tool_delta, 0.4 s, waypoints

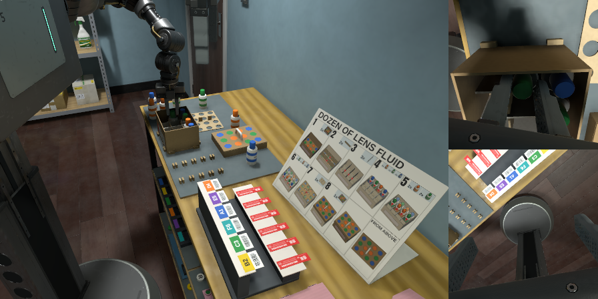R -28 168 554, 0 100 0, -9 0 -100, 110. L -210 625 1159, 0 100 0, 99 0 11, 26. Base. Camera 730, 0 58 82, 100 -1 0

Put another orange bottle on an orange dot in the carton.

R500500500 L502499463500500500500 B500500500
